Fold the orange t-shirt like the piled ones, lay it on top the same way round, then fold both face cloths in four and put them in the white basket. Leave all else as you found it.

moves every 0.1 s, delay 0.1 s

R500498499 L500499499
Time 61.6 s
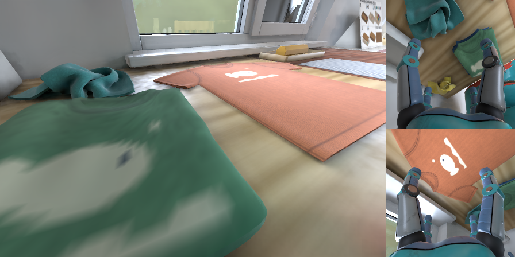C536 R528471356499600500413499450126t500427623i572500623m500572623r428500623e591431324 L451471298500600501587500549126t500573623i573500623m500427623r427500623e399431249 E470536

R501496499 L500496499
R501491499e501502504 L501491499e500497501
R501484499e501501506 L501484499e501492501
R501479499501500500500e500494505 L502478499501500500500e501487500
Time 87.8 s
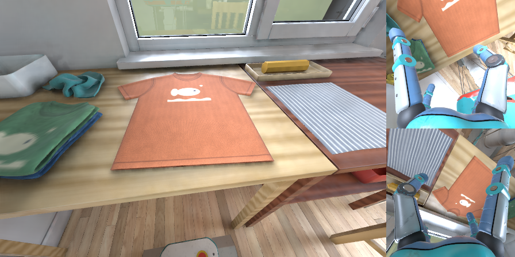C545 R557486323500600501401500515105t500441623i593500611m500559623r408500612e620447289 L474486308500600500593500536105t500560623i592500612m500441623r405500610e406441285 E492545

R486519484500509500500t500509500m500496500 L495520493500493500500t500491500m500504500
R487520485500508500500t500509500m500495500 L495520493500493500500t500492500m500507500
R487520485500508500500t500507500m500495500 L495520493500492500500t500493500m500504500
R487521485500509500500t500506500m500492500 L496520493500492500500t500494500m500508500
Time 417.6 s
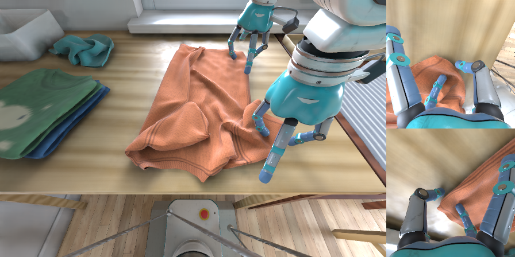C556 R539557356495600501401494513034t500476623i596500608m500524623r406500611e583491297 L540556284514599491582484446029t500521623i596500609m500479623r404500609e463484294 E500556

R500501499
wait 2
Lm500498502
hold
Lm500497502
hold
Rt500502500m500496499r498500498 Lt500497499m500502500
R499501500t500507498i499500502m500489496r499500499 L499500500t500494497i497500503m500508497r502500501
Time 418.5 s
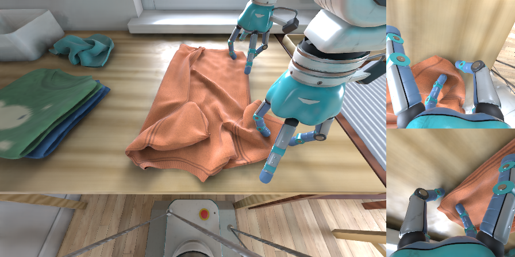C556 R539557356495600501401495513034t500476623i596500608m500524623r406500611e583491297 L540556284514599491582484446028t500521623i596500609m500480623r404500609e464484294 E500556

Rt500514494i497500503m500479490r501500501 Lt500497499i501500500m500503499r500500499
R498500499t500522488i495500504m500470481r503500502 L498500500t500492497i497500502m500511495r501500501
R498499499t500525483i495500504m500467473r504500503 L499500500t500502501i501500499m500499501r498500499
R498499499t500516490i495500504m500480485r505500504 L499500500t500492496i500500499m500512494r502500502
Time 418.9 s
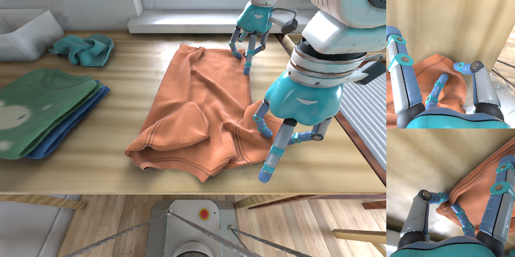C556 R539557356495600500401495513001t500490617i594500611m500504615r408500612e582491297 L540556284514599491582484446017t500516621i595500610m500486621r405500609e463484294 E500556

R498500500i495500504r506500504 L499500500t500483490i499500500m500524484r504500503
R498501499i494500504 L499501500t500475482i497500503m500533471r506500505
R498501499t500518488i494500504m500477482 Lt500481486i496500503m500525478r505500504
Rt500517489i494500504m500479485r504500503 L499500499i496500503r504500503
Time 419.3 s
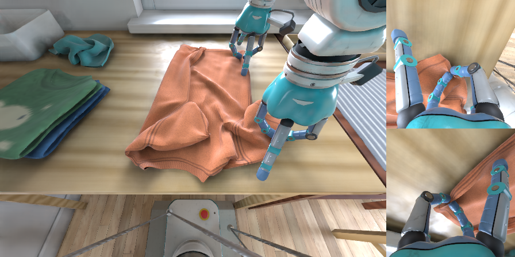C556 R538558356494600501401494513000t500491619i588500615m500504615r415500617e582491297 L540557285514599491582484446000t500508618i590500614m500496616r410500614e463484294 E500556

R499501499t500518489i494500503r505500503 L499501500t500481486m500525478
R498501499t500517490i494500503m500481487r503500502 Lt500479484i496500502m500526476r502500502
Rt500519489m500479485r500500499 L500501500t500478484i498500501m500527476
R498502499i495500503r500500499 L499501500t500477483i498500501
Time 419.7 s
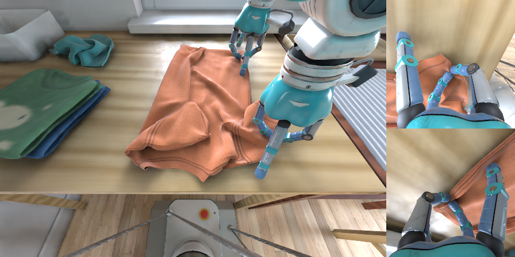C556 R537558356495600501401495513000t500490620i581500619m500503617r419500620e581491297 L539558285514599491582484446000t500509619i586500617m500497616r414500617e463485294 E500556

R497502499t500524482i496500502m500472475r501500500 L499501500i495500503m500528475
R497501499t500524481m500472474r504500502 L499502500t500477482m500529474r499500500
Rt500525479m500470471r505500502 L498501501m500529473
R498501500i498500501 Lt500476481m500529472
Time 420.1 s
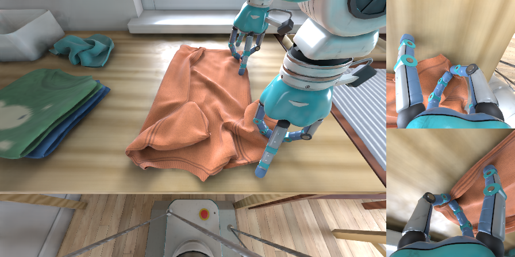C556 R537558356495600501401495513000t500491621i577500621m500503618r420500620e581491297 L539558285514599491582483446000t500508620i581500619m500496618r416500618e462485294 E500556

Lr501500500
Lr502500501
R499500499 Lr503500502
L498501501r504500502
Lr503500501
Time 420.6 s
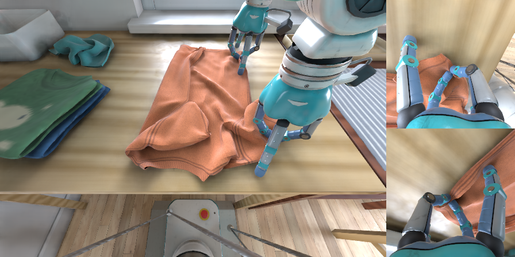C556 R536558356495600500401495513000t500491621i577500621m500503618r425500621e580491297 L539558285514599491582483446000t500508620i580500620m500496618r418500619e462485294 E500556

R500501500 L499501500
Lr502500501
Lr504500502
hold
hold
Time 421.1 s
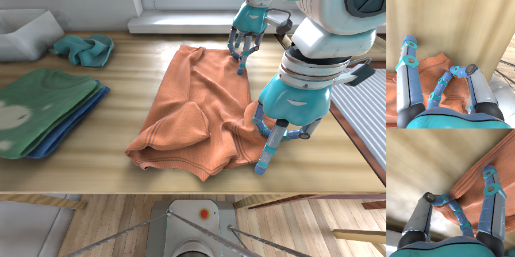C556 R536558356494600500401494513000t500491621i577500621m500503618r425500621e580491297 L539558285514599491582483446000t500508620i580500620m500496618r423500621e462485294 E500556

R499499499 L498498500501499501500
R498496499500500499500 L496494500500498501500
R497493500500501497500 L495489500500497500500
R495490500501501497500 L493485500500495500500
R494490499501500497500 L491484500500494500500
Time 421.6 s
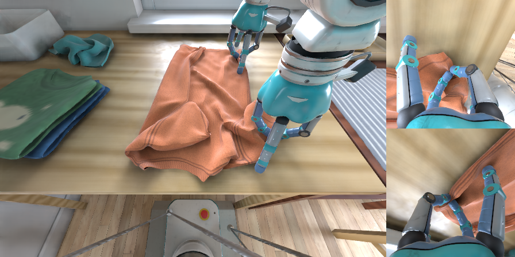C556 R535556356496600500401496513000t500491621i576500622m500503618r425500621e579490298 L537555285514599492584484448000t500508620i580500620m500496618r425500622e461483295 E500556

R495490500500500497500 L489485500500493500500
R493491500501500498500 L486486500499492499500
R493492500501500498500 L484488500499491499500
R492494500501500498500 L482489500500490500500
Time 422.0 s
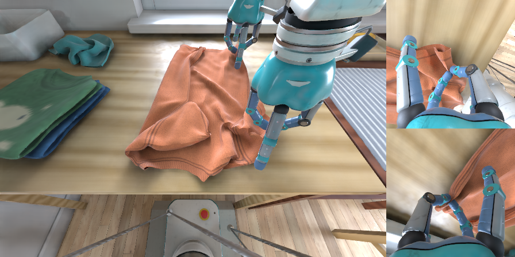C556 R533553356500600501401500514000t500491621i576500622m500503618r425500621e576488299 L533549286515599493589483457000t500508620i580500620m500496618r425500622e455479299 E500556

R492494500501500499500 L481490500500490500500
R491494500502500499500 L479491501500490500500
R491495501 L478492501499490500500
R491497500501500499500 L479494501499491500500
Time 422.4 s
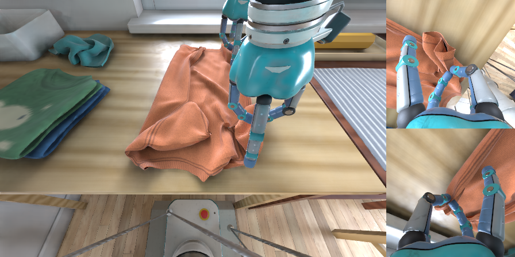C556 R529551357502600503401502514000t500491621i576500622m500503618r425500621e573487299 L524545286517598495594482471000t500508620i580500620m500497618r425500622e446477302 E500556

R491497500501500499500 L479496501500491500500
R492498501502500499500 L479498501500490499500
R491499501 L479500501500490499500
R490499500502500499500 L479501501500490499500
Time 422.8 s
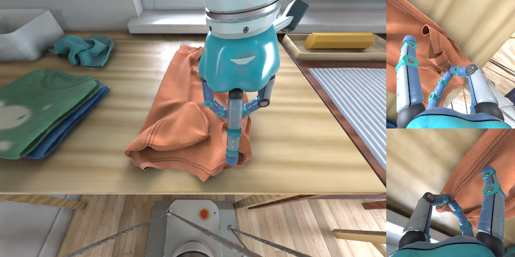C556 R526550357504600505401503514000t500491621i576500622m500503618r425500621e570487300 L515544287518598497597481485000t500508620i580500620m500497618r425500622e436476303 E500556

R491499500 L479501501500490498500
R491500500501500499500 L479501501500489498500
R491501500501500499500 L479501501500489499500
R491501500502500499500 L480502502500490499500
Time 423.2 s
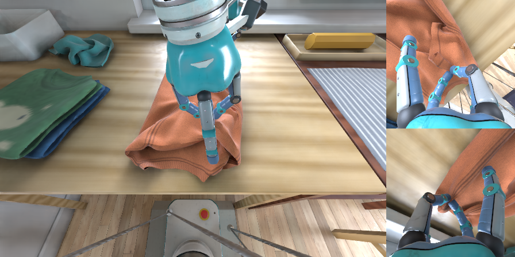C556 R522551358505600506401504514000t500491621i576500622m500503618r425500621e565486300 L506545288521598500598479500000t500508620i580500620m500497618r425500622e426477303 E500556

R491501500502500499500 L480503501500490498500m500529472
R491502500501500499500 L480504501500490498500
R491503500501500499500 L481505501500491498500
R493504500501500499500 L484507501501493498500t500476480
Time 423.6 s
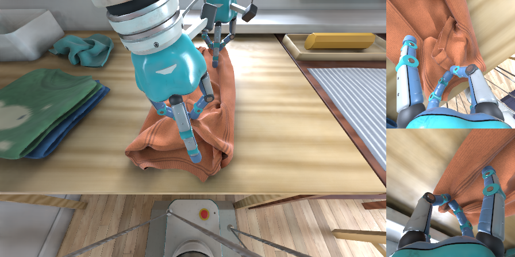C556 R518552358507599508401505514000t500491621i576500622m500503618r425500621e560487299 L497547289524597504596476515000t500508620i580500620m500497618r425500622e416479302 E500556

R495504500 L487507501501494499500
R496503500 L490506500500495499500
R497502499501500500500 L493504500500496499500
hold
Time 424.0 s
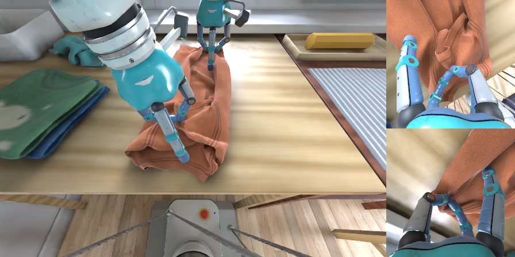C556 R515554358508599509401506514000t500491621i576500622m500503618r425500621e556487298 L491550290525597506593474524000t500508621i580500620m500497618r425500622e409482299 E500556

L499500499
hold
hold
Lm500529471
